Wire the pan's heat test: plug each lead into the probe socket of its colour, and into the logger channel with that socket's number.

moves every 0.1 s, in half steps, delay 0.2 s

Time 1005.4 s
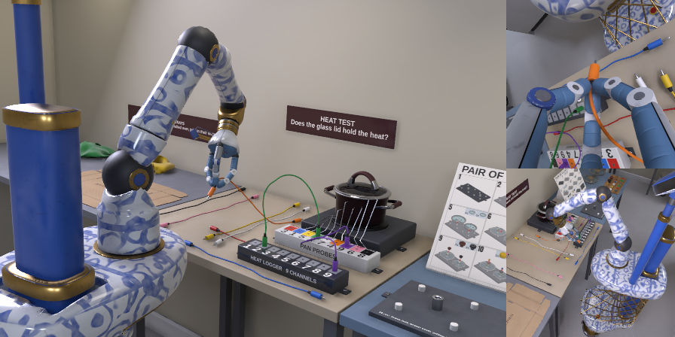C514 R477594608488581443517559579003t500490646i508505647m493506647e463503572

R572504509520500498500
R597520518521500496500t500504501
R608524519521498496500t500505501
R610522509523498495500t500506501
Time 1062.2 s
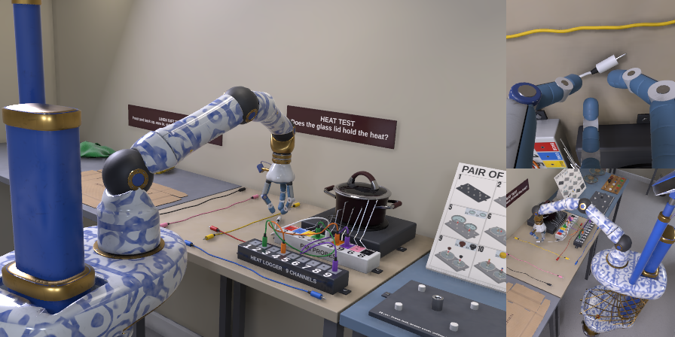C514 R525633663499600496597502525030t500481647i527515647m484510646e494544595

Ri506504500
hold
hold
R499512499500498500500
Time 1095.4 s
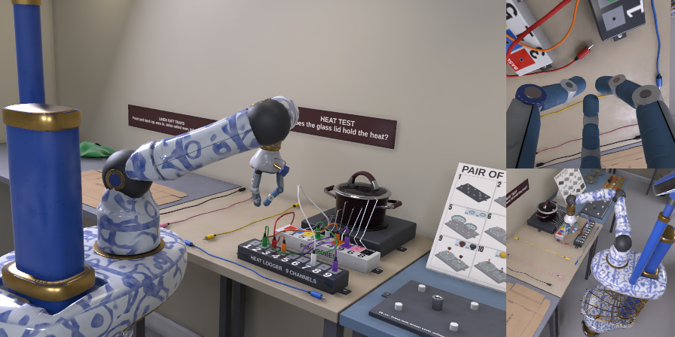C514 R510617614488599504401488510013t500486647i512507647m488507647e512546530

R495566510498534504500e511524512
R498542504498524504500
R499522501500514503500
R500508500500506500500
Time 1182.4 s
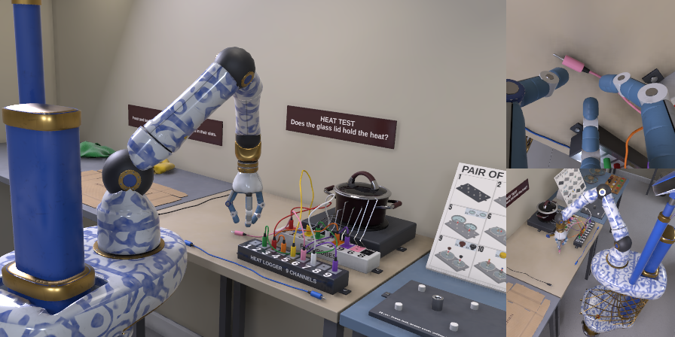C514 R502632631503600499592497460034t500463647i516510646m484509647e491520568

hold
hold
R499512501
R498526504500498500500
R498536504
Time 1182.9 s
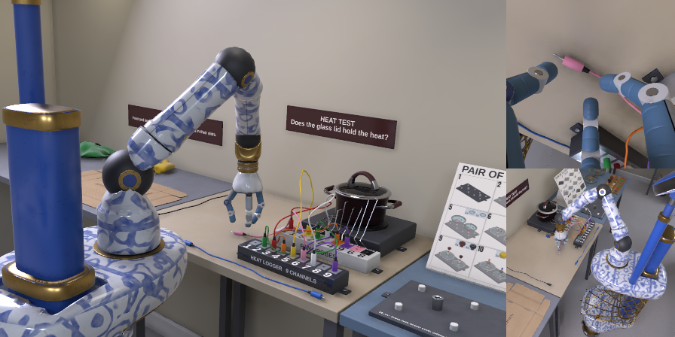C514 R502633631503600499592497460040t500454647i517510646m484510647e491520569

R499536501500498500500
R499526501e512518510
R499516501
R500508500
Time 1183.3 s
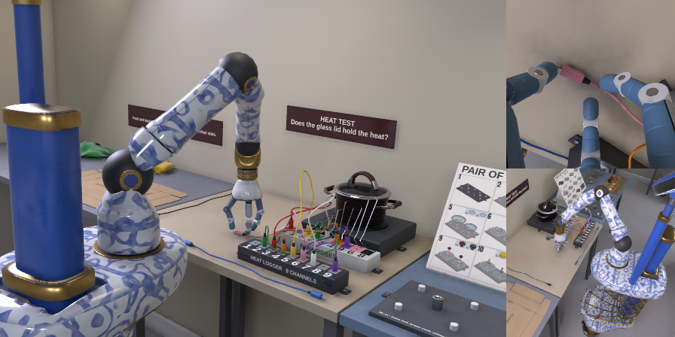C514 R501639632503600499592497461041t500454647i517510646m484510647e493523571

Rt500499499
hold
hold
Rt500499500
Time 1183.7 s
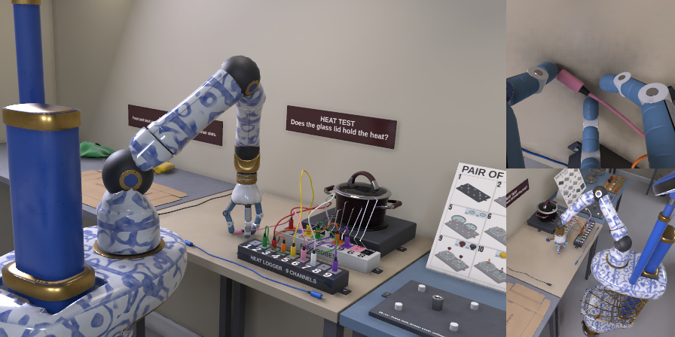C514 R501641632503600499592497461041t500453647i517510646m484510647e494524572

Rt500500501i490494500m509494500
Rt500501501
Rt500502502
hold
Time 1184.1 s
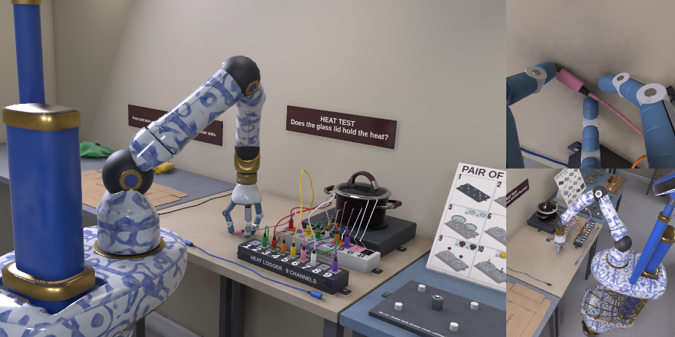C514 R501641632503600499592497461037t500452646i513508647m487508647e494524572

Rt500502501
Rm501500500
Rt500501499
Rt500501498
Rt500500497
Rt500500497
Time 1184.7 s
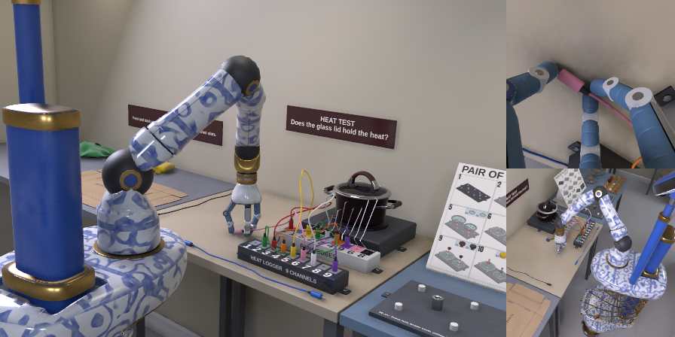C514 R501641632503600499592497461026t500454647i507504647m492504647e494524572

Rt500499498
Rt500499500
Rt500499502
hold
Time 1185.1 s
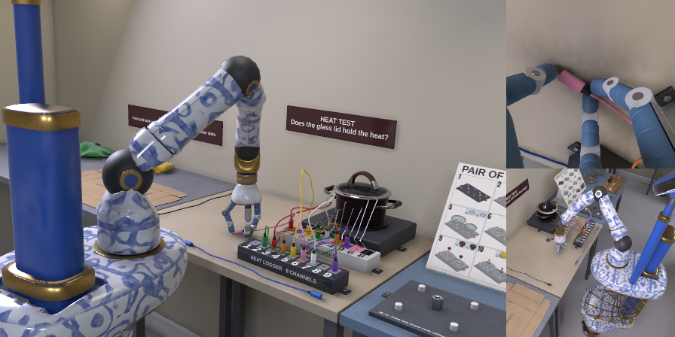C514 R501641632503600499592497461026t500454644i507504647m492504647e494524572

hold
R501498499504500513500t500501501
R504496499512500530500t500501502
R506494497520500547500t500501501
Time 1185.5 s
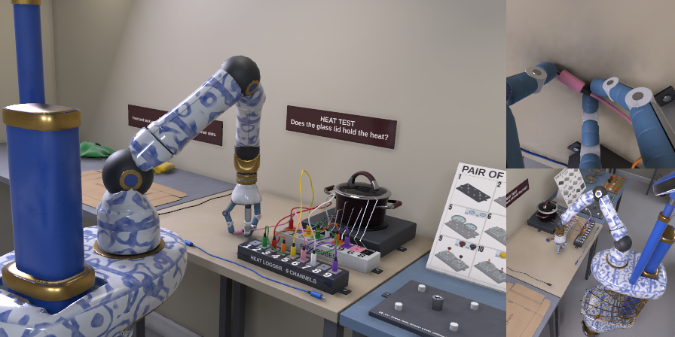C514 R501641632502600499592498462027t500453646i507504647m492504647e494524572

R506492497525500559500e583588405
R507490499528500564500t500500499e580612405
R508492500529500566500t500499499e567626417
R506494500527500560500e548620440
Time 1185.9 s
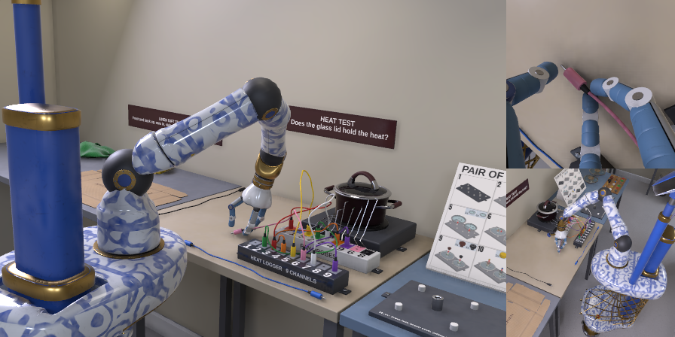C514 R501640632467594513586535464026t500454647i507504647m492504647e507535558

R504496499523502553500
R501498499515502536500
R500500500507500516500
hold
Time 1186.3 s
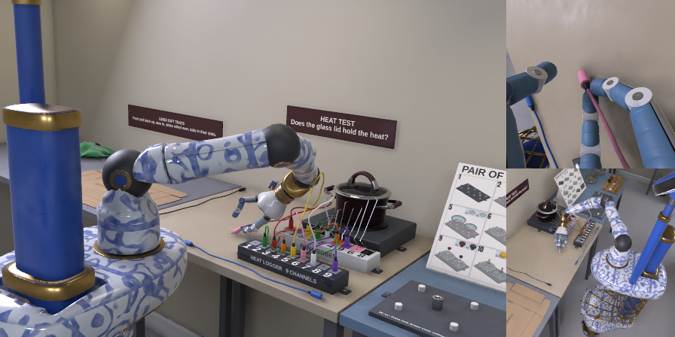C514 R501638632433568528563573473027t500453646i507504647m493504647e518562544

hold
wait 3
R500502500
hold
hold
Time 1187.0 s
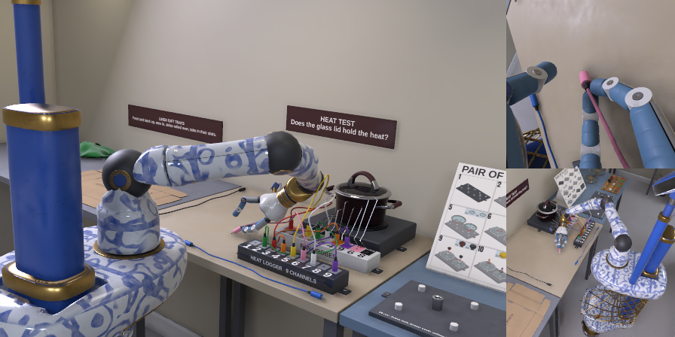C514 R501638632431567529562574474027t500453646i507504647m493504647e518563544

hold
Rt500515500
Rt500517504
Rt500517504
Rt500518501
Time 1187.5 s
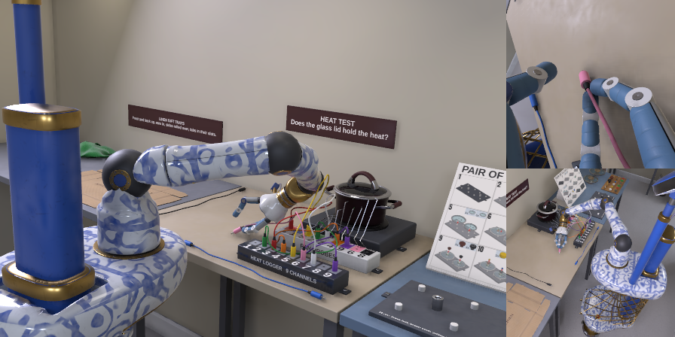C514 R501638632432567529562574474025t500455647i507504647m493504647e518563544

Rt500522497
hold
hold
Rt500504499
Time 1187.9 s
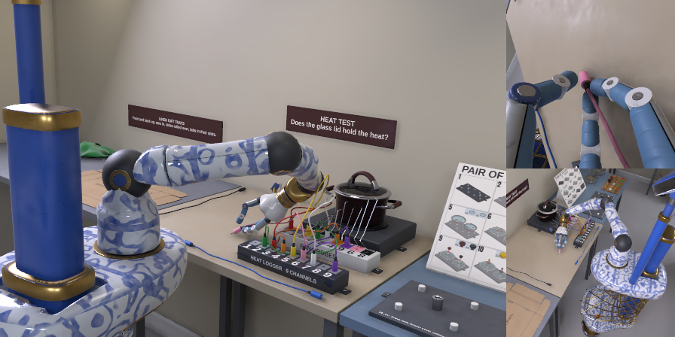C514 R501638632432567529562574474009t500480649i507504647m493504647e518563544

Rt500506498m501499499
Rt500508497i499498500
Rt500509497m502497498
Rt500509496i499496499
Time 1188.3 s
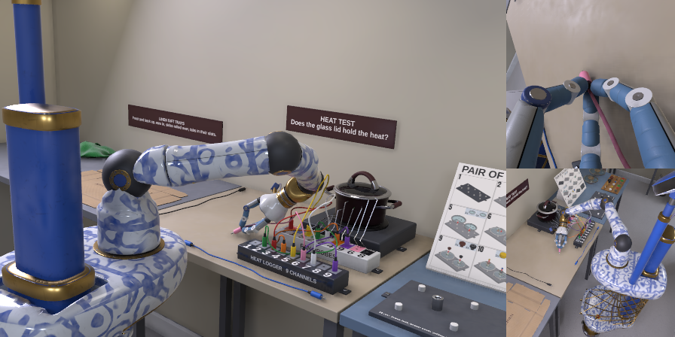C514 R501638632432567529562574474004t500488647i507505647m493505647e518563544

Ri498495498m503495497
R499498499t500507495i497494497m504493496
R499490499
R500480500497502500500
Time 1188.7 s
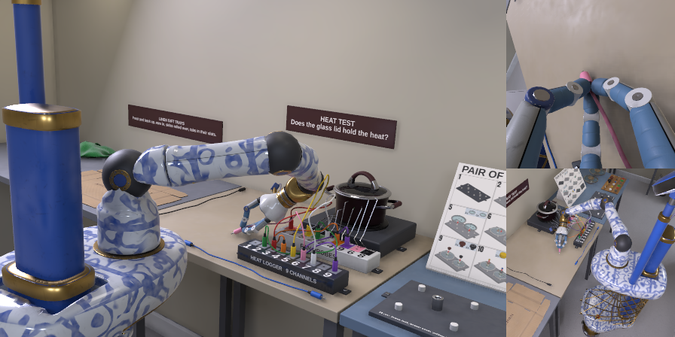C514 R501638632431567529562574474002t500491647i508505647m492505647e518563544

R501462499493504498500
R503442497489506497500e489454497
R507418493485510495500e482436492
R512400489482512495500e472420494
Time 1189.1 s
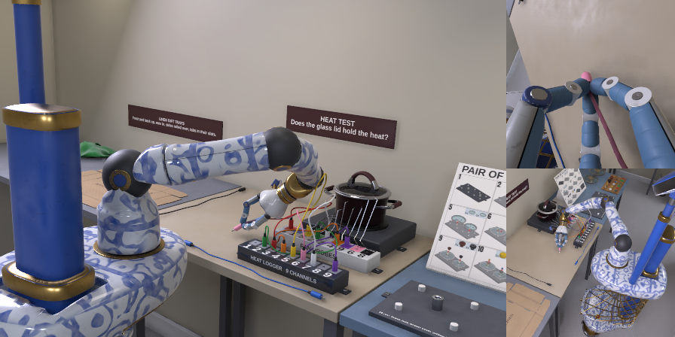C514 R501632632433569528562573470002t500490646i508504647m492504646e517556544

R513386485478516494500e463408496
R516378482473518492500e455406499
R518376481473520492500e450410503
R522382479475520491500e450422506
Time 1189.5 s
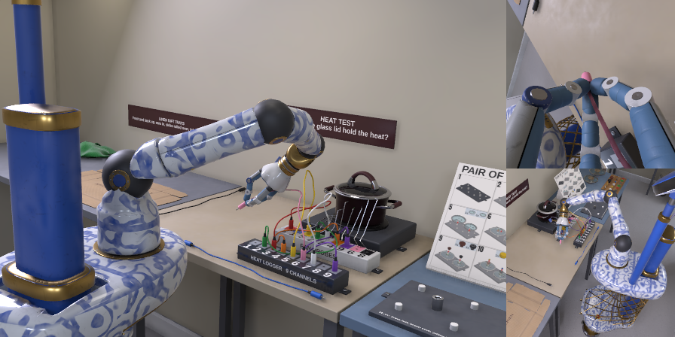C514 R504614630438574525561566457002t500490646i508503647m492504646e512543542

R530400471475520491500e456438503
R544424459476520489500e465456500
R565456447479520490500
R582480436479522490500
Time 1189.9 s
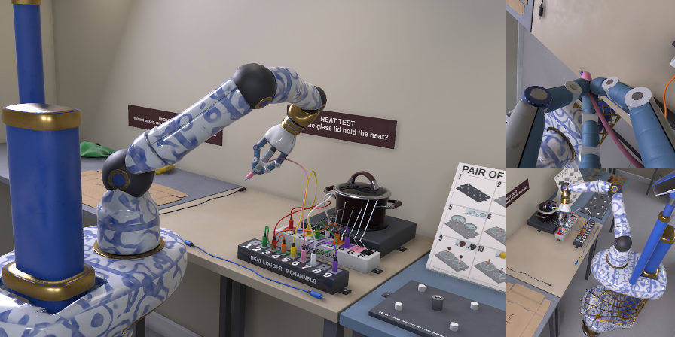C514 R510587624448584518557550434002t500490646i508503647m492504646e500523543

R595494432478522488500
R601498429478522485500e508508500
R602500431479524484500e513514499
R604502429481524482500e514516503
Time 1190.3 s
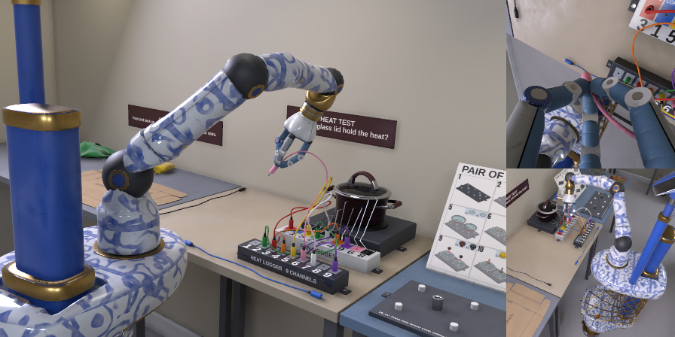C514 R525583612457589514549536421002t500490646i508503647m492504646e498522542

R605504431482524481500e514520509
R605502436482524478500e515522513
R603504452487526471500e511516512
R601510470491526464500e505508509
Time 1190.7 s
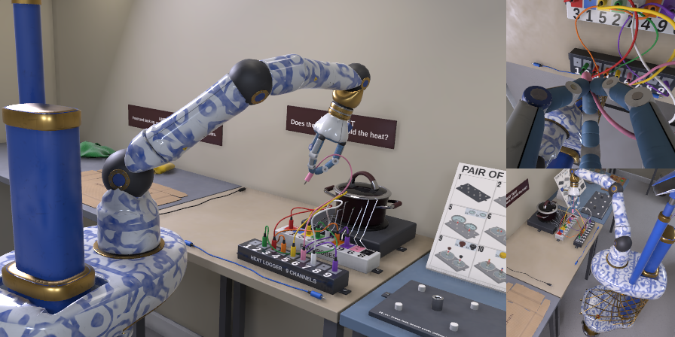C514 R547583597470595508537520409002t500490646i508503647m492504646e501525543

R585532488492526466500
R569558500491526473500
R548588507486526488500
R529610508482526501500
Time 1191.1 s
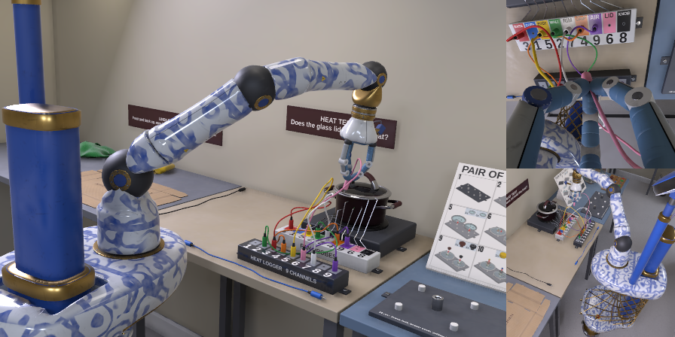C514 R568586590491600505521506402002t500490646i508503647m492504646e503528545

R518614508482526504500
R510600507483526500500e525552529
R503576503486524494500
R500554503490520493500
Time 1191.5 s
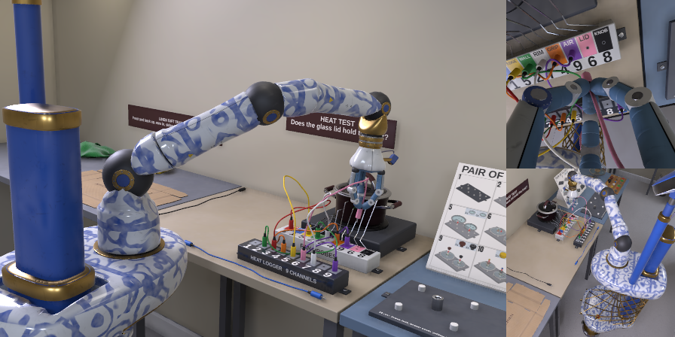C514 R576609591493600493499493400002t500490646i508503647m492504646e510541554

R499532501493512493500
R500520500496508493500
hold
R499502499
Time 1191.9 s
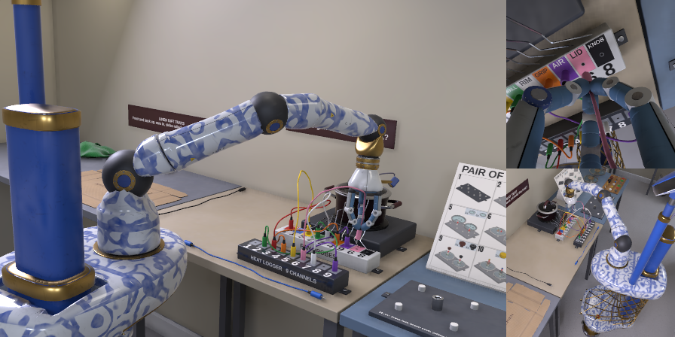C514 R576619591496599487487487402002t500490646i508503647m492504646e511543556

hold
hold
hold
hold
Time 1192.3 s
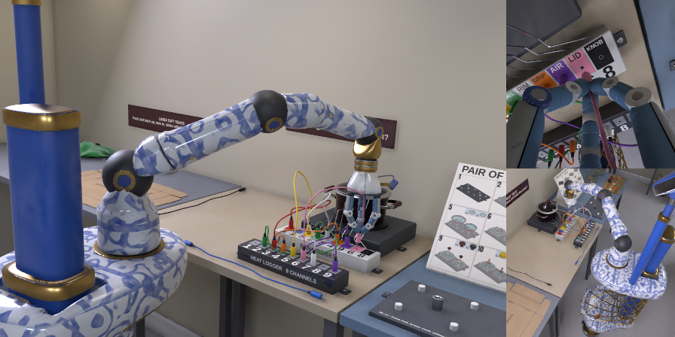C514 R576620591498599486485486402002t500490646i508503647m492504646e511542555

R501502504
R501506507
R501510507
R500512503
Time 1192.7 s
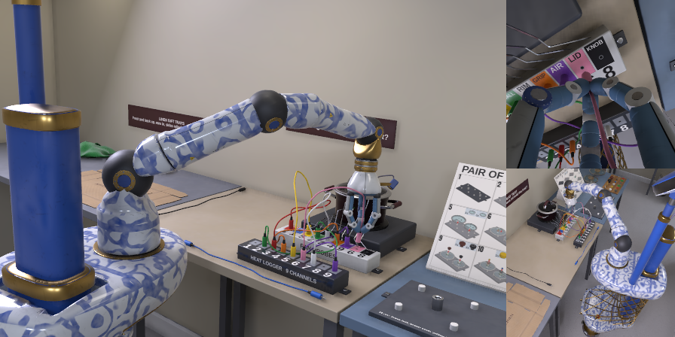C514 R576620591498599487485486402002t500490646i508503647m492504646e511542556

R500510500
R500508500
hold
hold
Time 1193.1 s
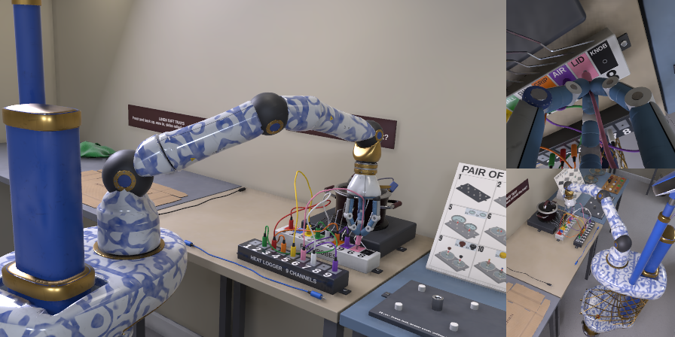C514 R576622592498599486485486402002t500490646i508503647m492504646e511543556

hold
R496504498511500497500
R492508497524500496500
R492514494521500496500t500499501i499501500m501500501
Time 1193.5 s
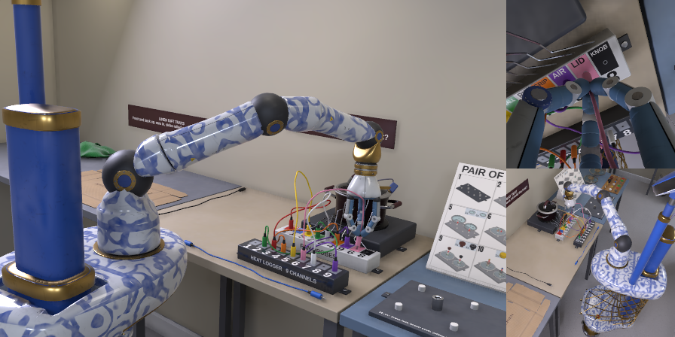C514 R576623592498599486485486402002t500490646i508503647m492504646e511543556

R494522497514500498500i497502500
R499530501t500498502i496502499
R500530500i494502498m504498500
Rt500500501i493502498m505498500
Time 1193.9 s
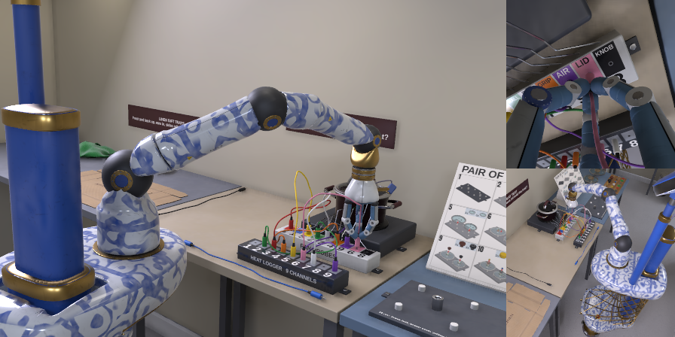C514 R575625592501600500485500401004t500489647i508504647m492505647e510539548

R501516501t500502500i493502498m507498499
R500504500
R500496500
R500496500
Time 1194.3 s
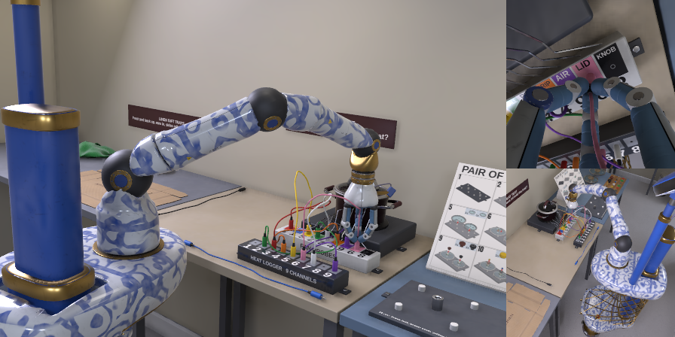C514 R575626592501600500485501401004t500489648i508505647m492504648e510540548

Rt500502497i502493499m501499496
R503498500t500502496i504489499m498501497
Rt500503494i506485498m496502498
Ri505485497m499501497
